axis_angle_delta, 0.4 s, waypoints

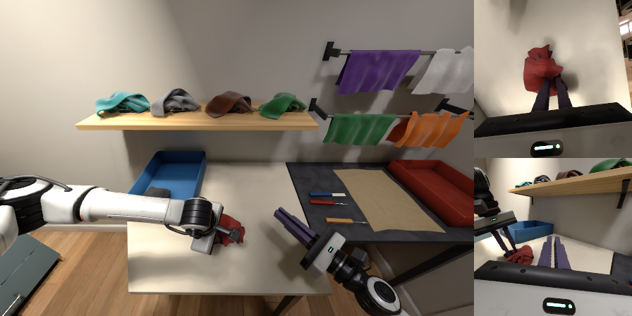R 443 -136 133, 78 63 0, 63 -78 -7, 7. L 430 68 22, 30 -7 -95, -92 23 -31, 17. Base. Head 0 38. Camera 155 0 576, 79 0 -61, 0 -100 0

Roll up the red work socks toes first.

right position: 0.1 0.0 0.0; rotation: 0.29 0.95 -0.08 0.1; gripper: 0.9
left position: 0.0 0.0 -0.5; rotation: 0.78 0.62 -0.11 0.5; gripper: 1.3
base: 0.0 0.0 0.0
